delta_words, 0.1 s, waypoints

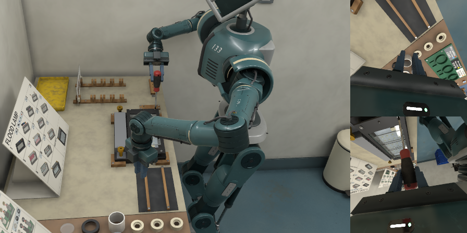R -20 906 1511, 10 61 -78, 99 1 14, 33. L -53 945 964, 0 100 1, 70 1 -72, 20. Base. Camera 1124, 4 59 81, 100 -7 0

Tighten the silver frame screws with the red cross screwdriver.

R right 2 down 3 away 1 cw 13 close 12 L away 1 cw 1 B500500500
